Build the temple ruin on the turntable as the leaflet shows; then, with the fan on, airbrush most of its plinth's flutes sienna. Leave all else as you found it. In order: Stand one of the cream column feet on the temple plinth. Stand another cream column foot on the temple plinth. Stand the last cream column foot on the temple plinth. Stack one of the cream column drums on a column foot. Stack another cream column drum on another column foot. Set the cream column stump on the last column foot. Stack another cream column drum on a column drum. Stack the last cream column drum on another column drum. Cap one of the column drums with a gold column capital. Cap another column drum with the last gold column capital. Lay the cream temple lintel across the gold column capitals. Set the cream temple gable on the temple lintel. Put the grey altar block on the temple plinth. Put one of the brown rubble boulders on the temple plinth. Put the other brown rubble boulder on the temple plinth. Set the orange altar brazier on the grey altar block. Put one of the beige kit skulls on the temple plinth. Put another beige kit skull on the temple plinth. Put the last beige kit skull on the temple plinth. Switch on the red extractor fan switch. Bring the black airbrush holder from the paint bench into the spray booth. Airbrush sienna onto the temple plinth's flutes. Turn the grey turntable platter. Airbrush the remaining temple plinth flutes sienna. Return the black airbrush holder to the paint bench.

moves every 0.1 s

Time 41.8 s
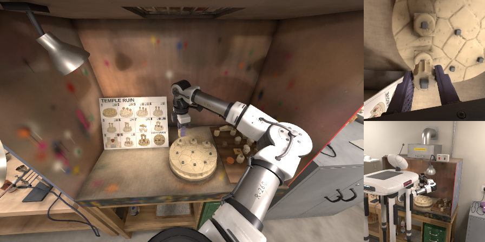C537 R498602367500600500533500406031e563555305 E498536

R495519501501501500500
R497518501
R500515500
R500511500
R501510500
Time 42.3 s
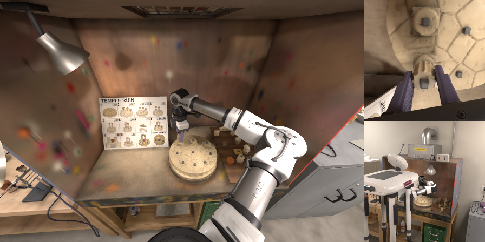C537 R497611367500600501532501405031e563559306 E498536

R501510499
R500507499
hold
hold
hold
R500502501
